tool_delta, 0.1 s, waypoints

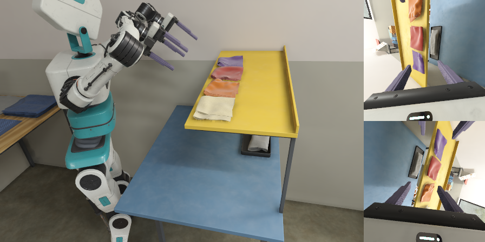R -46 348 1085, 75 66 4, 66 -75 -6, 90. L 4 348 1263, 75 66 -9, -66 75 3, 90. Base. Camera 841, -4 52 85, 100 9 0

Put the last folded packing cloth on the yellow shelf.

R496498495501499500500 L502501497499500500501 B500500500
